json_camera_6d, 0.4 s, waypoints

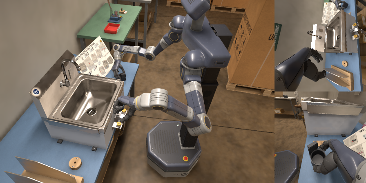R -133 -131 1738, 42 83 37, -57 56 -60, 51, tips 15 10 124, 24 76 125, 6 76 125, -10 41 57, -22 40 52. L -79 107 919, -55 74 40, 50 67 -55, 37, tips 15 -21 124, 24 -73 125, 6 -73 125, -10 -41 66, -22 -39 60. Base. Camera 1927, 2 -72 -69
{"right": {"position": [-0.133, -0.131, 1.738], "rotation": [0.705, -0.037, -0.708, -0.573, 0.559, -0.600], "gripper": 0.051, "thumb": [0.015, 0.010, 0.124], "index": [0.024, 0.076, 0.125], "middle": [0.006, 0.076, 0.125], "ring": [-0.010, 0.041, 0.057], "little": [-0.022, 0.040, 0.052]}, "left": {"position": [-0.079, 0.107, 0.919], "rotation": [0.671, 0.100, 0.735, 0.500, 0.670, -0.548], "gripper": 0.037, "thumb": [0.015, -0.021, 0.124], "index": [0.024, -0.073, 0.125], "middle": [0.006, -0.073, 0.125], "ring": [-0.010, -0.041, 0.066], "little": [-0.022, -0.039, 0.060]}, "base": [0.000, 0.000, 0.000]}

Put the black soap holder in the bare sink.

{"right": {"position": [-0.176, -0.160, 1.661], "rotation": [0.585, 0.050, -0.809, -0.732, 0.462, -0.501], "gripper": 0.036, "thumb": [0.017, 0.033, 0.121], "index": [0.023, 0.064, 0.123], "middle": [0.006, 0.064, 0.122], "ring": [-0.010, 0.042, 0.056], "little": [-0.021, 0.041, 0.051]}, "left": {"position": [-0.079, 0.108, 0.919], "rotation": [0.671, 0.100, 0.734, 0.500, 0.670, -0.548], "gripper": 0.037, "thumb": [0.015, -0.020, 0.124], "index": [0.025, -0.073, 0.125], "middle": [0.006, -0.073, 0.125], "ring": [-0.010, -0.041, 0.066], "little": [-0.021, -0.039, 0.060]}, "base": [0.000, 0.000, 0.000]}
